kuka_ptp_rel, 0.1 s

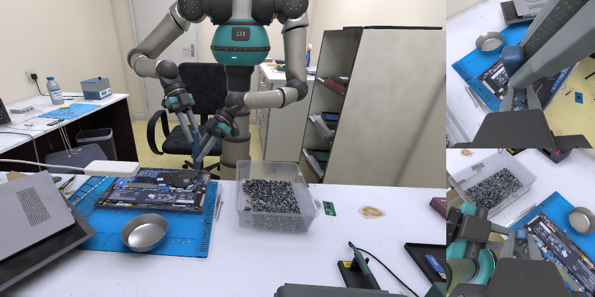R joints 3 53 -31 124 46 -57 0, 354 -133 175, 41 41 -81, 70 -71 -1, 19. L joints 14 13 -61 97 3 -48 22, 355 -127 104, 51 -52 -69, -71 -71 0, 19. Torso joints 364. Camera 992 -1 472, -89 -6 -46, -7 100 1

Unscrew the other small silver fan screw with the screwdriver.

R: GRIP(1.3)
L: GRIP(0.2)
